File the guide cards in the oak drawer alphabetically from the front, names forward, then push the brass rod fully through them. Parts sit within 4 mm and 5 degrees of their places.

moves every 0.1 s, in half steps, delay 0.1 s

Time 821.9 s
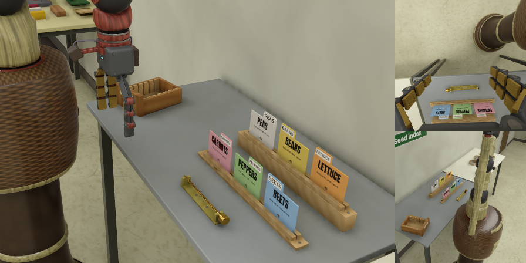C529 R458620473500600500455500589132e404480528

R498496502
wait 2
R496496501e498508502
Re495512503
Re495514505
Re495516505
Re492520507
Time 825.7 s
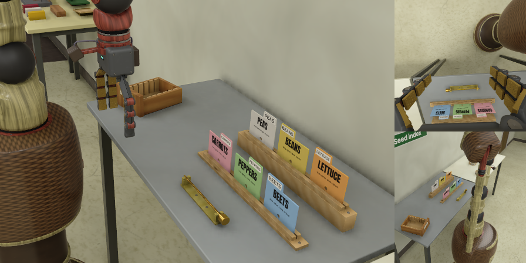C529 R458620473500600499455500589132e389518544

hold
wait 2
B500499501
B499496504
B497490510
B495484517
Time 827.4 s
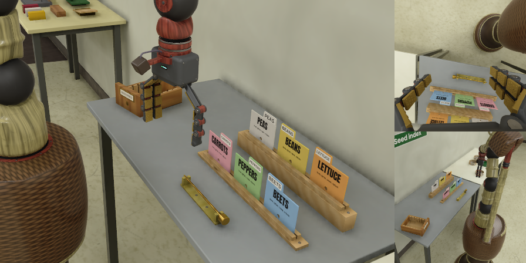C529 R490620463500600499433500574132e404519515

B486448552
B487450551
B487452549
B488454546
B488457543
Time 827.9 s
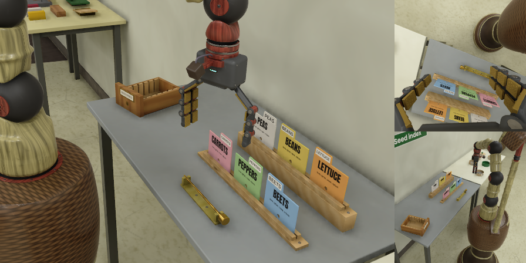C529 R513620462500600499420500560132e418518497

B489462539
B490467534
B492472528
B494477523
B495483518
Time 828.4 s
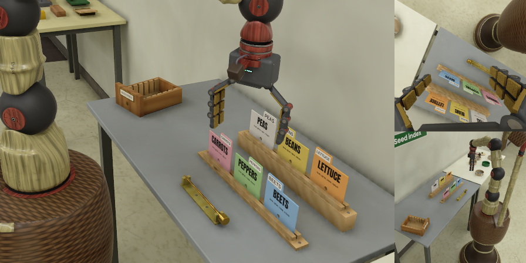C529 R528620464500600499413500550132e430518486

B497489512
B498495505
hold
hold
hold
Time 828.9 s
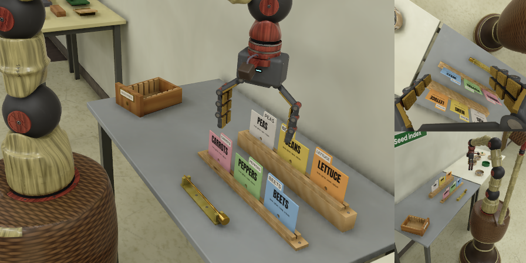C529 R531620465500600499412500547132e434518483

hold
R504496509500498500460
R511496523500494500460
R523502548500484500460
R532512568500474500500
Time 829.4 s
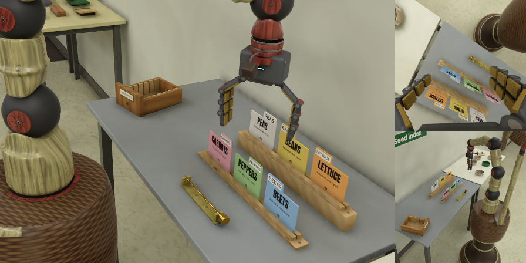C529 R534620468500600499410500544132e435519483

R541520584500466500500
R546526592502462498460
R548528592502460498460
R548528592502460498460
R546528592502462498460
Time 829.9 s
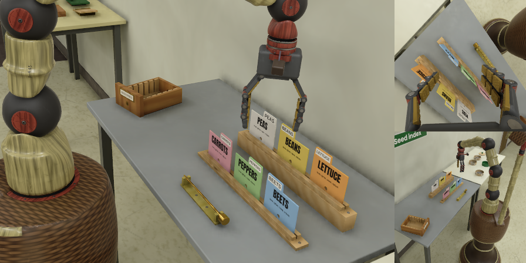C529 R546626491499600499401500514097e446522488

R546528592502462498460
R548528592502460498460
R548530592502460498460
R548532592502462498460
R546532590502462498466
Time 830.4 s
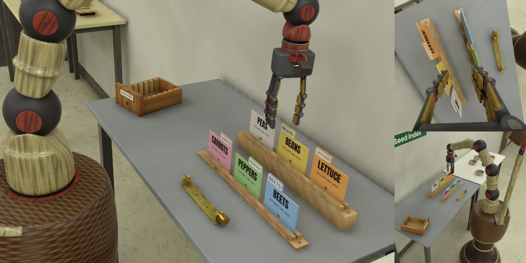C529 R559635515499600499402499478051e461530497

R544530583502464498500
R538530573502468498500
R526524552502478498500
R514516530
R504504509503498497500
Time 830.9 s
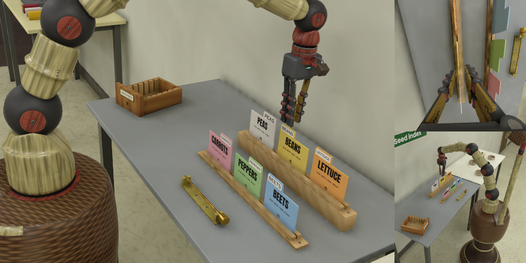C529 R569643534499600499411498454022e474540507

R500498500
hold
R498496500500500500500
hold
hold
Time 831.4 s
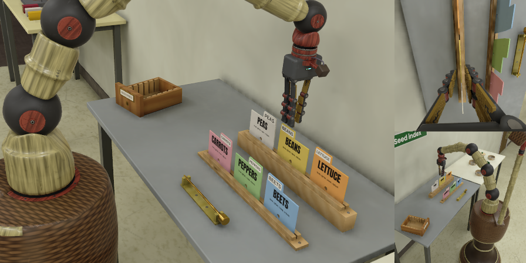C529 R569644535500600500412500453022e474540508

hold
hold
R495494497
R495492497
R495492497
hold
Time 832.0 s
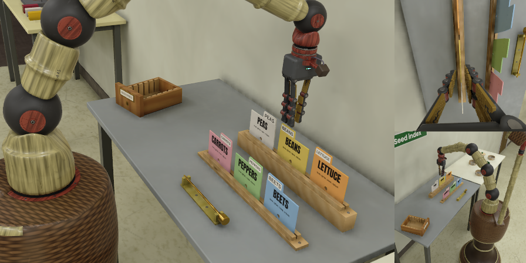C529 R569644535500600500412500453022e474540508

hold
hold
R496506501
R495518503
R493538503500500498500
R493550503500500498478
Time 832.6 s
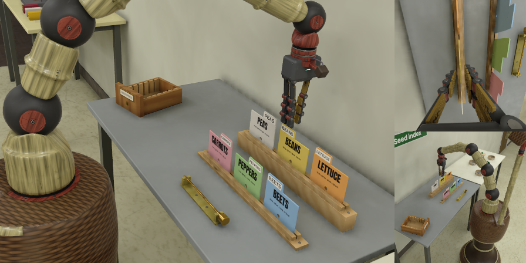C529 R569645535500600500412500453022e474541508

R494544501
R498526502
R496510499
hold
hold
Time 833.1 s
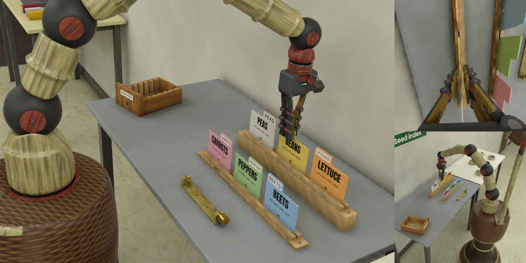C529 R568655536500600500412500453012e476543509

hold
hold
hold
R498496500
hold
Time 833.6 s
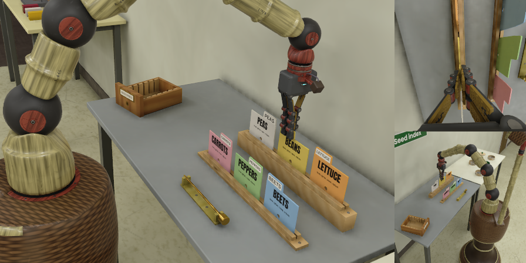C529 R568655536500600500412500453002e476543509

R498496500
hold
hold
R498484500
R498468500
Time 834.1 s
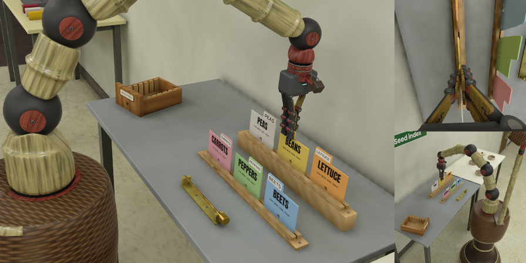C529 R569655536500600500412500453002e476543509

R498438500
R498414500
R498392500
R496388501
R487390512500498500500
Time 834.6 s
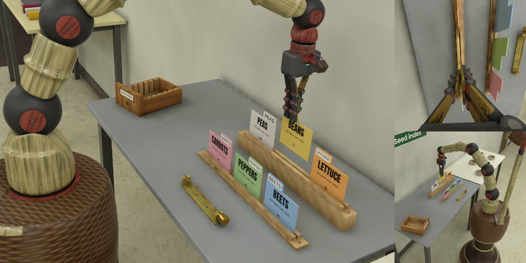C529 R569639536501600500412501453002e472538507

R472400525
R449430546500496502500
R427466566500496502500
R416494576502496502500
R416508576502496500500
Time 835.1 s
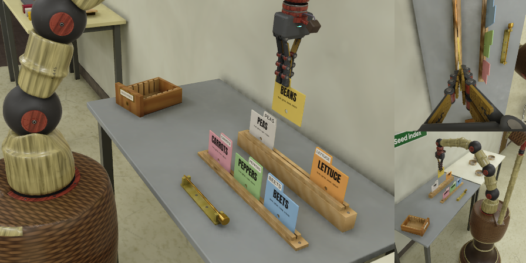C529 R559619545501600500413500451002e462531509

R417516574502496502500
R417516574502494502500
R417514574
R415514574504496501500
R414514576503496503500
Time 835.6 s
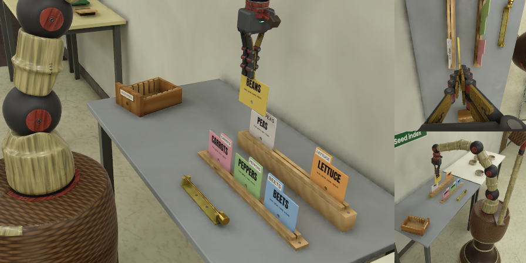C529 R538623565500600501415500448002e450527514

R416514576502494502500
R418516577502494502500
R417516574
R417514574504496501500
R417514574504496501500
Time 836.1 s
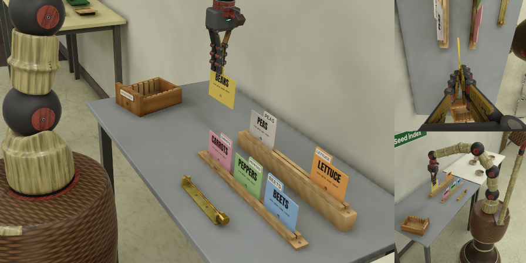C529 R517628585499600502417500444002e442525519

R417514574502496502500
R416514576502496502500
R418516577503494503500
R419516575
R417516572502496502500
